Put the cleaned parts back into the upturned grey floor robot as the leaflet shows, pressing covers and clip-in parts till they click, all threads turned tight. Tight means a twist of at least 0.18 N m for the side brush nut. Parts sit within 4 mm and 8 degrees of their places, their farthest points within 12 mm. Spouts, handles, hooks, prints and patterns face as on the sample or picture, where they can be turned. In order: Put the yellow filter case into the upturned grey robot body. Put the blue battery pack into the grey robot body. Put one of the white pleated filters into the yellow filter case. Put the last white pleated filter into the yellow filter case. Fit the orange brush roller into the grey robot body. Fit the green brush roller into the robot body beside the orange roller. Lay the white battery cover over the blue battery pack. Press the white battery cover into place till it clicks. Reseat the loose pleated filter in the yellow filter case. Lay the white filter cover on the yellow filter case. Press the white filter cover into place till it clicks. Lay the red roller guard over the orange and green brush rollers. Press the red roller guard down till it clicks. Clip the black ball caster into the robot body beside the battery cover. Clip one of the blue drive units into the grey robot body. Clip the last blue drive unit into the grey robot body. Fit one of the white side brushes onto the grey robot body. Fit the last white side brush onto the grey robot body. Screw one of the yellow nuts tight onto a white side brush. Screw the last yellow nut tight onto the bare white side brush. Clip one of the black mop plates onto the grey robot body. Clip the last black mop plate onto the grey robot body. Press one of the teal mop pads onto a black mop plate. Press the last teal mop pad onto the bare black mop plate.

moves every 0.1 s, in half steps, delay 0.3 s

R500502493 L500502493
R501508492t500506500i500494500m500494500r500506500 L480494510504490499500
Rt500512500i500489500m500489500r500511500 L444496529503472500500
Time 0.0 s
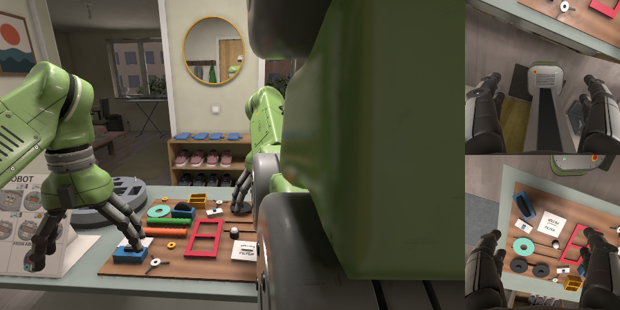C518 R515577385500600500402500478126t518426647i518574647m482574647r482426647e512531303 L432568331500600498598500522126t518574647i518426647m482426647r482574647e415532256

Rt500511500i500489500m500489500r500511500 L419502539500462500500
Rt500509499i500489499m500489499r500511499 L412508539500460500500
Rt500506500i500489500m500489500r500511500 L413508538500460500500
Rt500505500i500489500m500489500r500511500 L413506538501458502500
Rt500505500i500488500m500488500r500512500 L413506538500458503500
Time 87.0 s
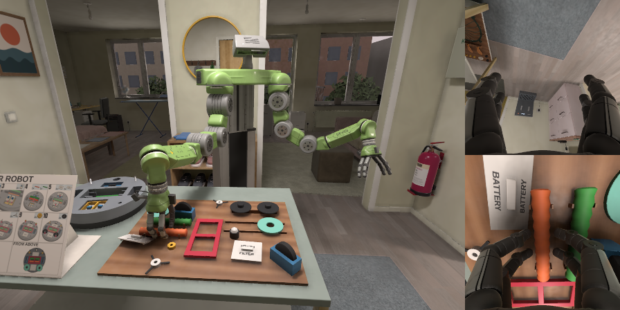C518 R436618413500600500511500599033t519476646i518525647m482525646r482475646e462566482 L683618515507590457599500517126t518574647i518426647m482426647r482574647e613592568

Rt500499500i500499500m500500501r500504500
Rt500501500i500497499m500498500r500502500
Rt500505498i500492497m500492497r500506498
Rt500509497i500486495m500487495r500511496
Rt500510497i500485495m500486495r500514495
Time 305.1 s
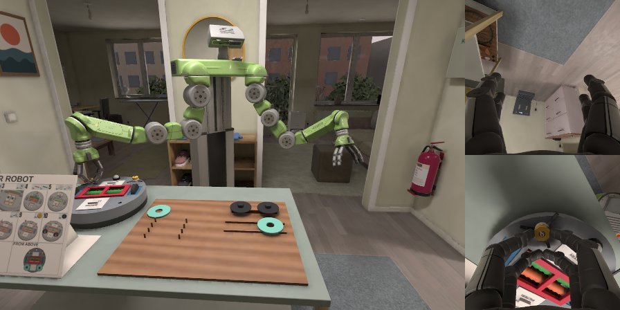C518 R340602486500600500577500564020t518482646i518518646m482507642r482493642e406560515 L656608532511590458597500526126t518574647i518426647m482426647r482574647e584587578

R482504499500604500500
R481504502500604500500e488500507
R481504504500602500500t501509497i499487495e492494513
R483504508500602500500e494492515
R487504510500604500500e496496515
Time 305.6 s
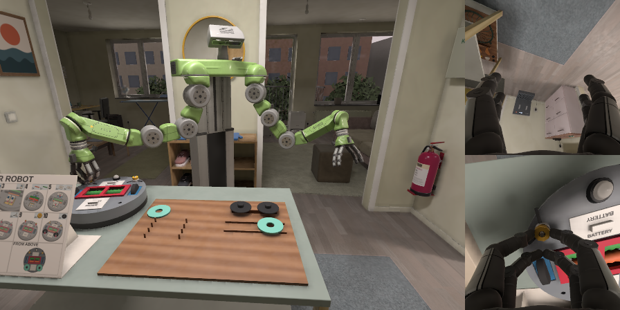C518 R335602485500600500596500472020t518482646i518518646m482507642r482493642e402563513 L656608532511590458597500526126t518574647i518426647m482426647r482574647e584587578

R488504511502604499500e500498517
R492504513502602499500e499500516 Le502496509
R495504514500602500500e503502518
R498504514500604500500e506500518
R502504513500604500500e510494520 Le502502509
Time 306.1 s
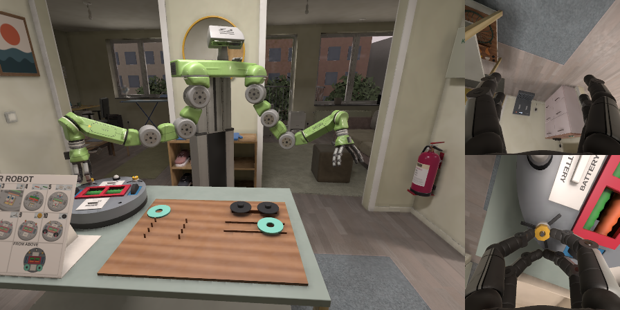C518 R332603488501600500531500405020t519482646i518518646m482507642r482493642e399563514 L656608532511590458597500526126t518574647i518426647m482426647r482574647e584588578

R504506512500604500500e512496516
R507504510502602499500e512496516
R510504507502602499500e516494518 Le502498509
R511506504500604500500e516498515
R512504503500604500500e518496517 Le503502508
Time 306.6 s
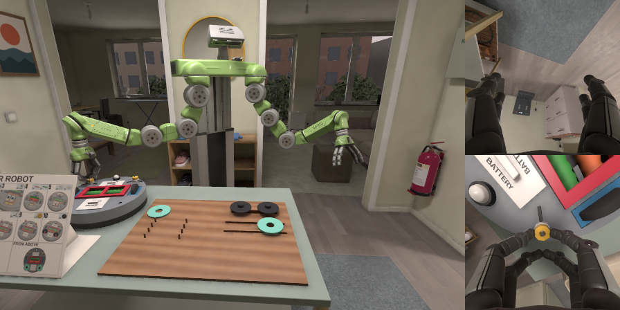C518 R333603492500600499439499421020t519482646i518519646m482507642r482493642e401564517 L656608532511590458597500526126t518574647i518426647m482426647r482574647e584588578

R513504500500602500500e517498512
R512504496500602500500e514504512
R512504493500604500500e514508512
R511504492500598500500e510512507 Le504500509
R504504492500560500500
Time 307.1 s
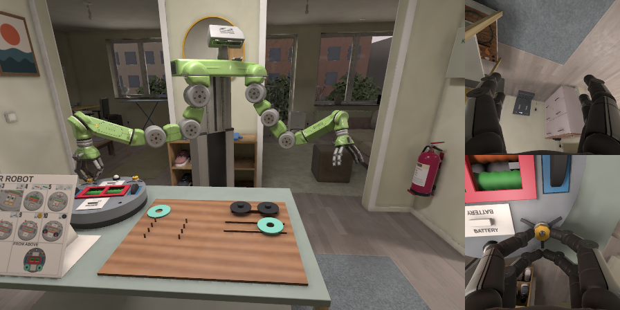C518 R337603494499600500400499505020t519482646i518518646m482507642r482493642e404565518 L656608532511590458597500526126t518574647i518426647m482426647r482574647e584588578

hold
R498504497500502500500t500508498i500488496m500500501r500500501
Rt500509497i500487495m500499500r500501500
Rt500507498i500490497
Rt500502499i500496499m500499499r500501499
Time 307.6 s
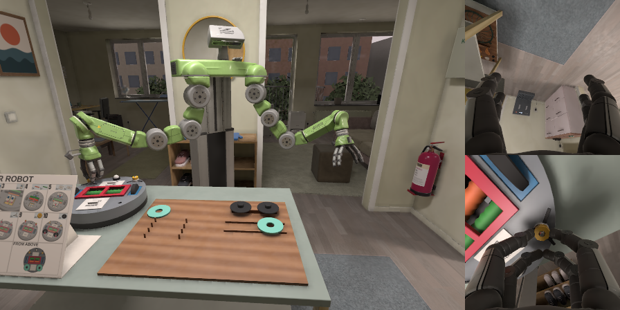C518 R339603493499600500418499558020t519482646i518518646m482507643r482493643e406568518 L656608532511590458597500526126t518574647i518426647m482426647r482574647e584588578

Rt500499500i500501500m500500499r500500499
Rt500499500i500501500m500502500r500498500
Rt500498500i500502500m500503500r500497500
Rt500498499i500502499m500503500r500497500
Rt500497499i500503499m500503500r500497500
Rt500498500i500502500m500507502r500493502
R495506496500494500500m500509503r500491503
R492506499500460500500m500509503r500491503
R487506502502422499500m500507502r500493502
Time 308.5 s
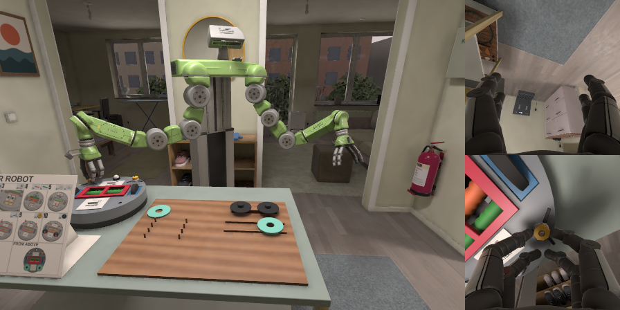C518 R339602493499600500418499557027t519478646i518521646m482510642r482490642e406568518 L656608532511590458597500526126t518574647i518426647m482426647r482574647e584588578

R483506500502406499500i500501500
R483506498500402500500m500503501r500497501
R484504495500402500500
R482504493500402500500e497468510 Le503498508
R483504490500402500500
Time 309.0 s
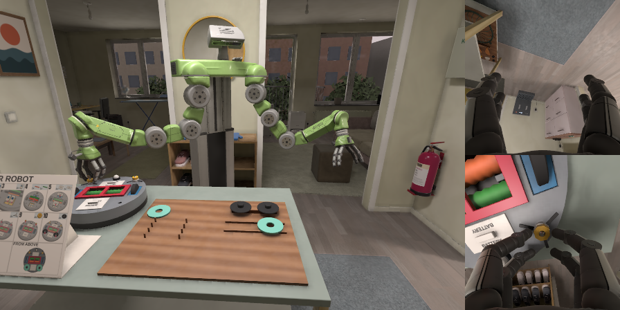C518 R337603494500600500401500513030t519477647i518522646m482521646r482479646e405565518 L656608532511590458597500526126t518574647i518426647m482426647r482574647e584588578

R486504488500402500500
R486504485500402500500
R490504483500402500500
R494504482500402500500
R494504482500402500500
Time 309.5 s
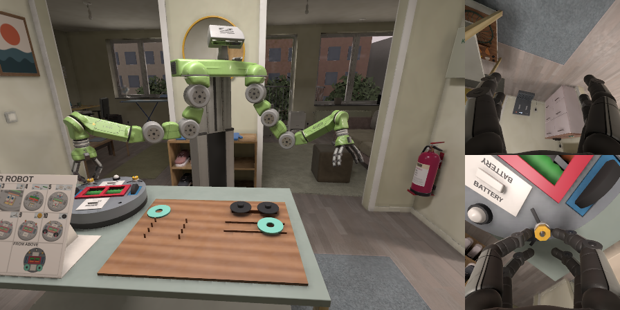C518 R334603493500600500430500428031t519477647i518523646m482522646r482478646e402559517 L656608532511590458597500526126t518574647i518426647m482426647r482574647e584588578

R497504482500402500500e506472505 Le502500506
R500504483500402500500e509474506
R504504482500402500500
R505504484500402500500
R508506487501402502500e513496508
